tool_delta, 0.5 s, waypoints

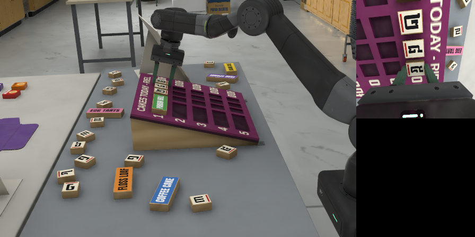R -82 502 1595, -26 97 0, -97 -26 0, 45. Base. Camera 1424, -2 38 93, 100 5 0

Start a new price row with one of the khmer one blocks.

R502500486500501499511 B500500500
